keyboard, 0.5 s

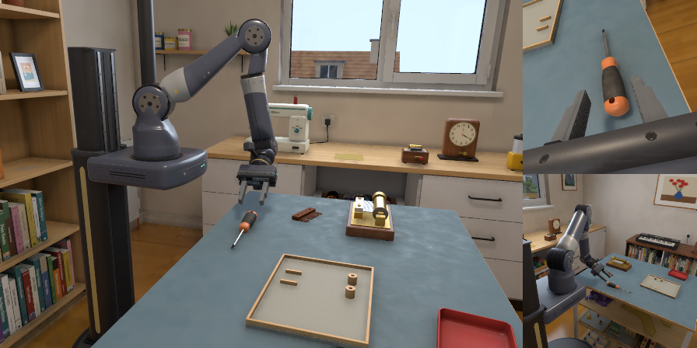R -22 359 1075, -17 50 -85, -98 3 21, 50. Base. Camera 422, 0 26 97, 100 -2 0

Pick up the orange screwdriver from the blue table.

> a2 f4 s2 j1
